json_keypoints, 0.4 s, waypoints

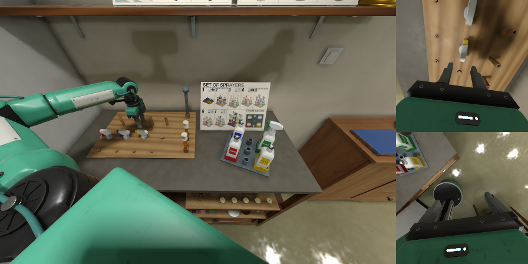R 451 -365 1293, 0 0 -100, 0 -100 0, 110. L 448 580 1000, -1 0 -100, 89 46 0, 44. Base. Head 29 46. Camera 123 40 1488, 61 34 -72, 49 -87 0
{"right": {"points": [451.3, -365.3, 1413.5, 451.1, -300.2, 1293.5, 451.1, -430.2, 1293.5]}, "left": {"points": [448.9, 579.7, 1120.1, 476.9, 594.5, 999.9, 419.7, 564.8, 1000.2]}, "base": [0.0, 0.0, 0.000], "head": [0.508, 0.799]}

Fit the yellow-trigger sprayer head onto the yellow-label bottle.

{"right": {"points": [451.7, -365.5, 1413.4, 451.3, -300.4, 1293.5, 451.4, -430.4, 1293.3]}, "left": {"points": [441.2, 601.0, 1097.1, 468.9, 616.0, 977.0, 412.4, 585.2, 977.3]}, "base": [0.1, 0.0, 0.000]}
